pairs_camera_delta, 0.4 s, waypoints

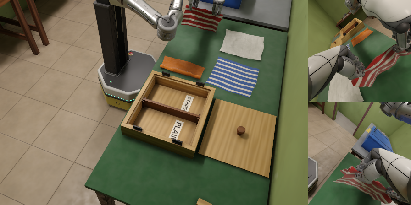R 242 -620 1701, -1 63 77, 36 -72 59, 2, tips 17 39 134, 25 52 135, 7 62 134, -11 54 132. L 388 -575 1665, -1 63 78, 37 -72 59, 0, tips 16 -38 136, 26 -53 135, 7 -53 136, -11 -52 132. Base. Camera 1064, 1 -63 -77

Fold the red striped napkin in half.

R: position x=-5 y=+10 z=-3 rotation rx=+0.0 ry=+0.3 rz=+0.4 grip=-2 thumb thumb_x=+1 thumb_y=+10 thumb_z=-3 index index_x=-2 index_y=-7 index_z=-2 middle middle_x=+0 middle_y=+0 middle_z=+0 ring ring_x=+0 ring_y=-1 ring_z=-1 | L: position x=-3 y=+11 z=-3 rotation rx=+0.0 ry=+0.1 rz=-0.1 thumb thumb_x=+2 thumb_y=-17 thumb_z=-5 index index_x=-2 index_y=+7 index_z=-3 middle middle_x=-1 middle_y=+5 middle_z=-2 ring ring_x=+0 ring_y=+0 ring_z=+0 | base forward=+0 left=+0 turn_left=+0.0
